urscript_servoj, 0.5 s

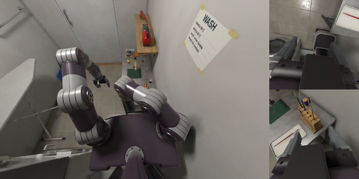R joints -50 59 29 106 75 -57 18, 378 -89 166, 67 -46 -59, -57 -82 -1, 80. L joints 11 36 24 91 0 29 -11, 463 271 250, 0 0 -100, 0 -100 0, 94. Torso joints 854. Camera 9 -1 953, 50 -2 -87, -4 -100 0
servoj([-0.8759, 1.0341, 0.5097, 1.8518, 1.3043, -0.9912, 0.3140]) # right
rq_move(38) # right
servoj([0.1999, 0.6341, 0.4127, 1.5899, -0.0010, 0.5052, -0.1991]) # left
rq_move(0) # left
set_torso([0.854])

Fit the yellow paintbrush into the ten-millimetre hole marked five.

halt
